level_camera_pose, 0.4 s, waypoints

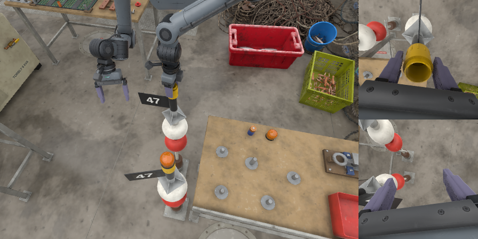R -286 698 522, 5 90 -43, -100 0 -10, 94. L -41 696 568, 0 100 0, 33 0 94, 59. Base. Camera 1808, -1 86 51, 100 1 0
R428674380505590457400500490094 L490674392500600500533500594059 B500500500

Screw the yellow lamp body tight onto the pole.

L490674392500600500447500585059
